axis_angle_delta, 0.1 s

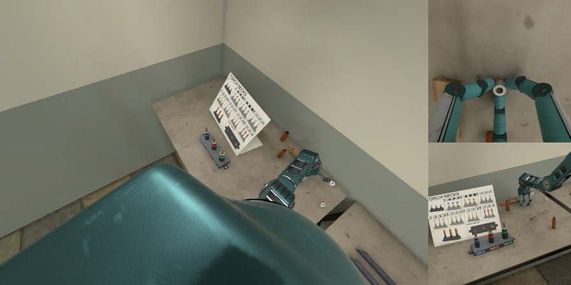R 618 -30 16, 1 0 -100, -85 52 0, 20, tips 0 -19 152, 17 10 152, -15 8 153. Base. Camera 74 52 817, 34 40 -85, 76 -65 0

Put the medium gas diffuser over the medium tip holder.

position: 0.0 0.0 0.0; gripper: 0.2; thumb: 0.0 0.4 0.0; index: -0.4 -0.2 0.0; middle: 0.5 -0.3 -0.1
base: 0.0 0.0 0.0
